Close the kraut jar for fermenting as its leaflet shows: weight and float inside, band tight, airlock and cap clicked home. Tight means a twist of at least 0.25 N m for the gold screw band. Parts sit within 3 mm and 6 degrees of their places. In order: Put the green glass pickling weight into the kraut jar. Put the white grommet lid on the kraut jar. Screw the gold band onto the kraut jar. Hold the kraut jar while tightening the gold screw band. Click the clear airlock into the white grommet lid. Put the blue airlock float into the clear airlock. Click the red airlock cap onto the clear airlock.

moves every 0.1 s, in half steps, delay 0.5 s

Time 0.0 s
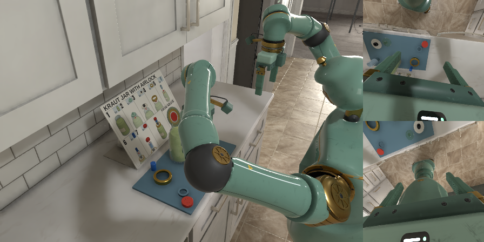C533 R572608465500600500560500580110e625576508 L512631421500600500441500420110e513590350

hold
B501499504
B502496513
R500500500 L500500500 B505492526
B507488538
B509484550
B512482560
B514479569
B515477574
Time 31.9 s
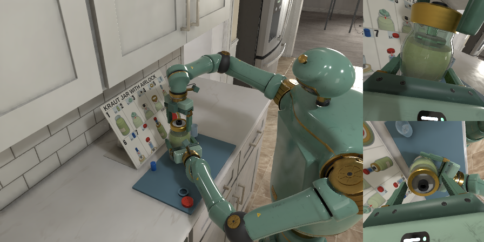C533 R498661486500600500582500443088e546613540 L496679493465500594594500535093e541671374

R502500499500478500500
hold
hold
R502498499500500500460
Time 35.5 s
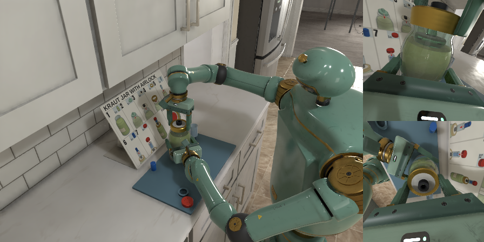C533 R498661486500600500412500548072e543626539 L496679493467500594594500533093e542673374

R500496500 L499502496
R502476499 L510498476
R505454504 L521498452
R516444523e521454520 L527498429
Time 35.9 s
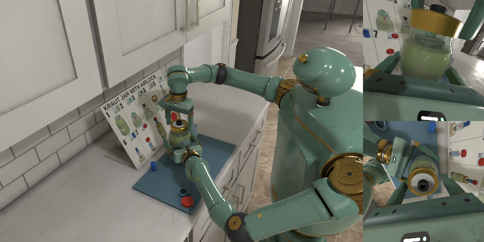C533 R498661486500600500413500550088e543626539 L496678493466500594594500534110e541671374

R528452549 L534498419
R541482571 L544496419
R546518582 L554498430501502502500
R546544585 L578498452
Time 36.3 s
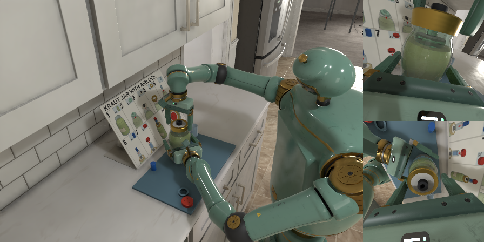C533 R498660486500600500413500550088e543625538 L497679491465500594594500535110e540669371

R543560577500500500468 L604498475
R538572566 L614498486
R529580550 L610498488e504504488
R517572529 L593498490e506510494
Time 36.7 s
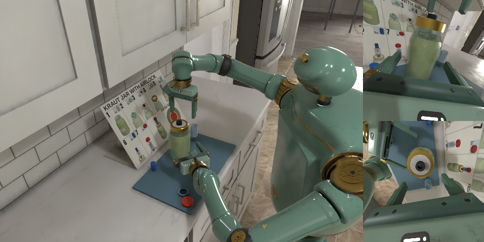C533 R503651495500600500413500550088e550618546 L503679475465501594594500535110e540664354

R507558514 L569498492e508512497
R503532505 L541496496e506510498
Le503506501
hold
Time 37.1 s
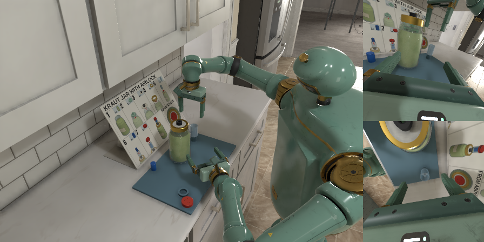C533 R512663512500600500413500550088e564626558 L523679467465501594594500535110e542662344

hold
hold
hold
hold
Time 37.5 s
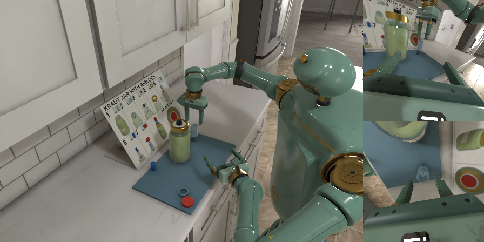C533 R514676516500600500413500550056e570631561 L537679465465501594594500535110e543664343

R501516497
R499532496
R499540498
R500540500
R500540500
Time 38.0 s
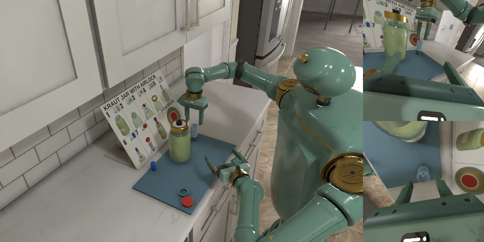C533 R514676516500600500413500550056e570631562 L538679465466500594594500534110e543664343

R500536500
R500522500
R502508499
hold
